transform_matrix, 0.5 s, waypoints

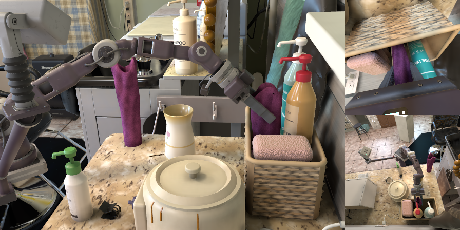R 730 -391 218, 53 -51 -67, 69 73 0, 42. Camera 30 -1035 645, 47 78 -41, 84 -54 -5
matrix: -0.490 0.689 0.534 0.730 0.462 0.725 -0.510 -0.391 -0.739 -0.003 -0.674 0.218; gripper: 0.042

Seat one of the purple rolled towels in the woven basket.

matrix: -0.490 0.688 0.535 0.730 0.462 0.726 -0.510 -0.392 -0.739 -0.002 -0.673 0.213; gripper: 0.082
